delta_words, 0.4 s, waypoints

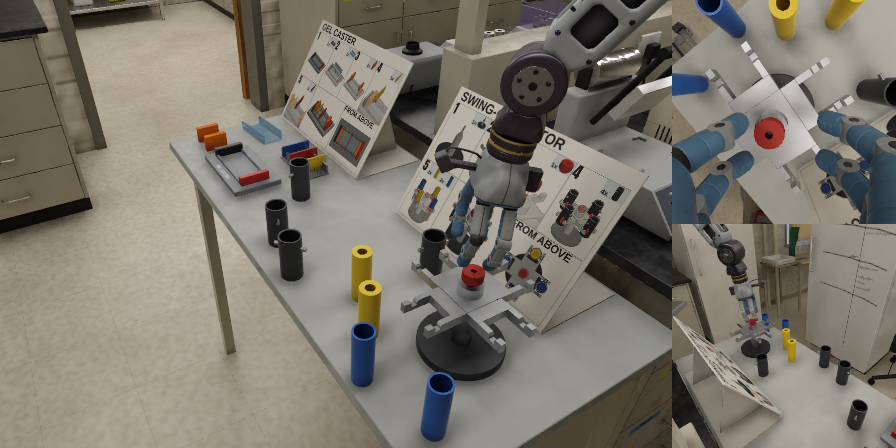R 199 482 621, -16 99 -2, 7 3 100, 55, tips 18 -36 147, 18 35 146, -18 35 146, -18 -35 146. Base. Camera 680, 0 58 81, 100 0 0

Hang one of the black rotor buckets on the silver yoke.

R left 8 down 3 away 57 cw 25 tipleft 15 open 23t500489500i500512500m500512500r500488500 B500500500
